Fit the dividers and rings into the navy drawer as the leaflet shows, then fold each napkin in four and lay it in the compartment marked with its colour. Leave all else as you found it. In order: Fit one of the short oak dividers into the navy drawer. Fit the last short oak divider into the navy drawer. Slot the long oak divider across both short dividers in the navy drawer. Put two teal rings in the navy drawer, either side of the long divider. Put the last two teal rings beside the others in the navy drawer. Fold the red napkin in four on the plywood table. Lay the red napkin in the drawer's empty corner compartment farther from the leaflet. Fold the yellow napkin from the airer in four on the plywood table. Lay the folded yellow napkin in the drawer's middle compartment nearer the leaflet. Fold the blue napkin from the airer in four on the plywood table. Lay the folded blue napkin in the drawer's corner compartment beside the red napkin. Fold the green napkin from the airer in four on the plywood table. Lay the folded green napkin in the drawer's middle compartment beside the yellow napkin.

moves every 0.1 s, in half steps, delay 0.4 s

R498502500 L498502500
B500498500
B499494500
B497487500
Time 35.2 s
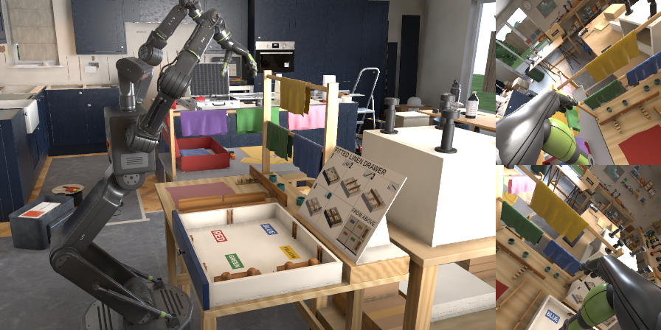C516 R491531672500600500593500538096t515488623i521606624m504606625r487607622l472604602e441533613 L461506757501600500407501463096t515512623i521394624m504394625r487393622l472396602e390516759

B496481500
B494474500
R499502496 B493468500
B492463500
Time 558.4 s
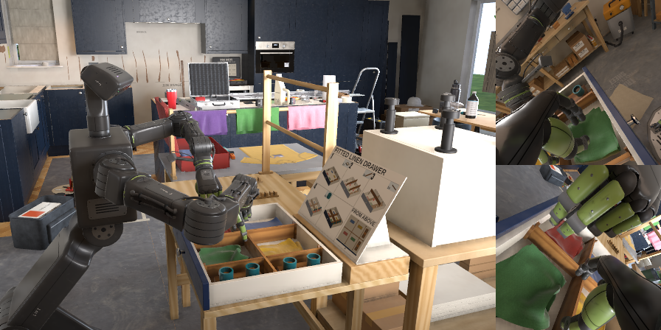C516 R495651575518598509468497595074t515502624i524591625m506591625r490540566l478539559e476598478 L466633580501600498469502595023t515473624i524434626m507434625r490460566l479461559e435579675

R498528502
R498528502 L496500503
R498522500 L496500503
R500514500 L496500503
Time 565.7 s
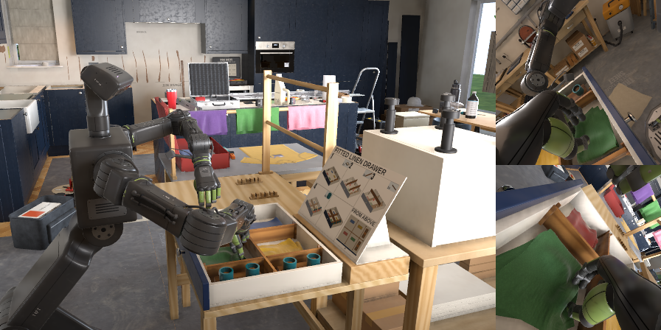C516 R493668575519598510468497595030t515525624i524569626m506570625r490540566l479539560e475604478 L465631581501600498469502595023t515473624i524434626m507434625r490460566l479461559e433579677

R492502483
R494502487
R495502491
hold
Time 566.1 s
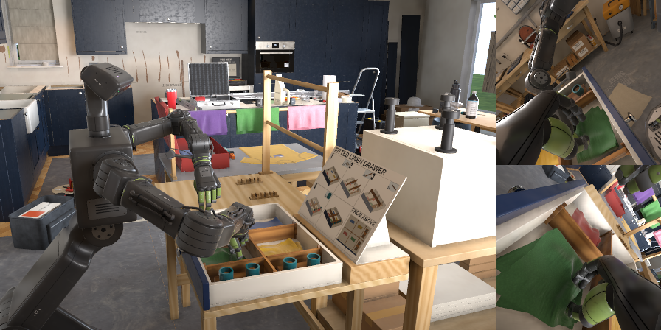C516 R492669571519598510468497595030t515524624i524569626m506570625r490540566l479539560e473604475 L465631581501600498469502595023t515473624i524434626m507434625r490460566l479461559e433579677

R498502498
hold
hold
hold
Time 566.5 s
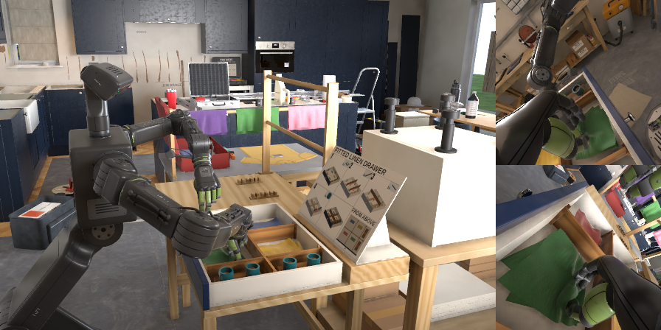C516 R491669569519598510468497595030t515524624i524569626m506570625r490540566l479539560e472603474 L465631581501600498469502595023t515473624i524434626m507434625r490460566l479461559e433579677

R500492502
R503482504
R503472504
R501466504
R499458504
R497454507
R497460505
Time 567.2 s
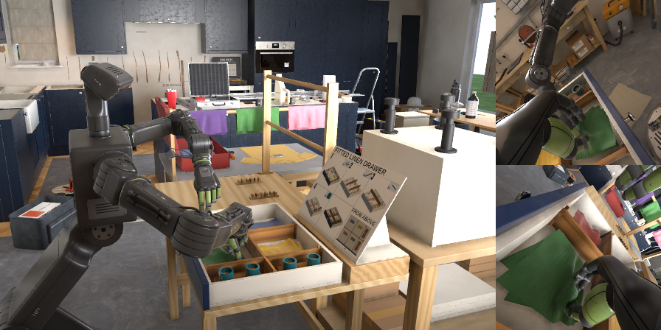C516 R492666570519598510468497595030t515524624i524569626m506570625r490540566l479539560e472602473 L465631581501600498469502595023t515473624i524434626m507434625r490460566l479461559e433579677

R496470503
R498478502
R498484502
R498490502
